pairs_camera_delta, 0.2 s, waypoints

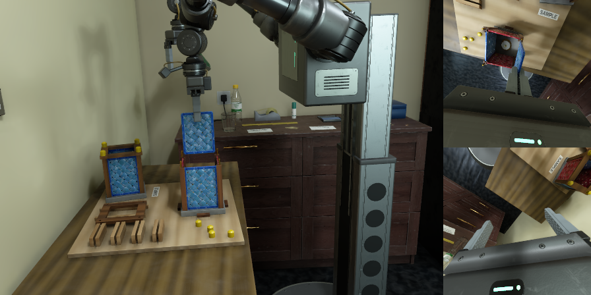R -135 -291 1416, 5 96 27, -66 23 -71, 110. L -70 -87 1149, 5 96 27, -7 -27 96, 2. Base. Camera 488, -5 -96 -27

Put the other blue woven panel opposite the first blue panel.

R: position x=+0 y=+0 z=-1 | L: position x=+2 y=+39 z=+11 rotation rx=-0.5 ry=+0.4 rz=+0.5 grip=-2 | base forward=+0 left=+0 turn_left=+0.0
